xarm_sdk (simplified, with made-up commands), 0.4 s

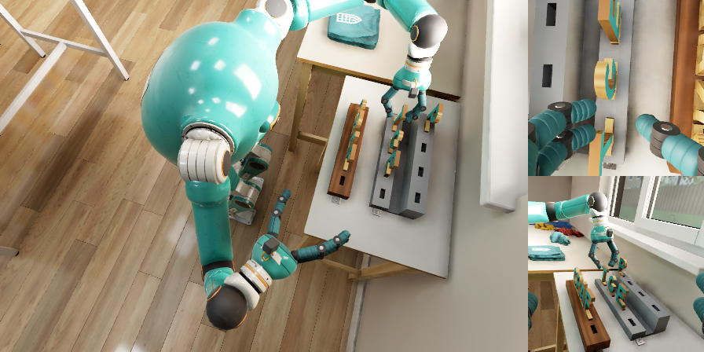R 341 -301 1078, 44 89 -7, 88 -42 22, 126, tips 0 -75 146, 12 74 147, -12 74 147. L 522 119 938, 17 -28 -95, -99 -2 -17, 32, tips 0 25 145, 12 -24 147, -12 -24 146. Base. Camera 293 -469 1647, -12 36 -92, 95 31 0
right.set_servo_cartesian([341.0, -300.9, 1078.0, 107.3, -76.5, 136.8])
right.set_gripper_position(850)
right.move_thumb(0.0, -74.9, 145.6)
right.move_index(11.5, 73.6, 146.7)
right.move_middle(-11.5, 73.6, 146.7)
left.set_servo_cartesian([521.6, 118.6, 938.4, -169.8, -16.0, -91.9])
left.set_gripper_position(219)
left.move_thumb(0.0, 25.4, 145.4)
left.move_index(11.5, -24.2, 146.6)
left.move_middle(-11.5, -24.2, 146.1)
base.move(0.0, 0.0, 0.0)

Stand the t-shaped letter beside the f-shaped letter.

right.set_servo_cartesian([341.1, -300.9, 1078.2, 107.2, -76.5, 136.8])
left.set_servo_cartesian([547.0, 152.9, 909.6, -169.8, -16.0, -92.4])
left.move_thumb(0.0, 26.0, 145.3)
left.move_index(11.5, -24.9, 146.5)
left.move_middle(-11.5, -25.1, 146.1)
